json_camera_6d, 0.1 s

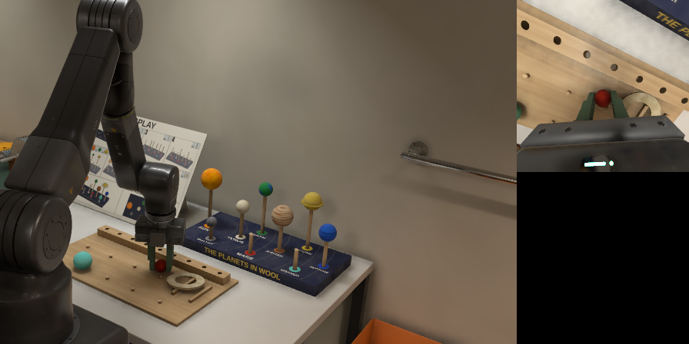R -232 222 1426, -7 91 41, 100 8 -2, 29. Base. Camera 731, 7 -94 -34
{"arm": {"position": [-0.232, 0.222, 1.426], "rotation": [0.054, -0.410, 0.910, 0.996, 0.082, -0.022], "gripper": 0.029}, "base": [0.000, 0.000, 0.000]}

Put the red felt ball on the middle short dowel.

{"arm": {"position": [-0.223, 0.200, 1.422], "rotation": [0.071, -0.408, 0.910, 0.995, 0.088, -0.039], "gripper": 0.028}, "base": [0.000, 0.000, 0.000]}
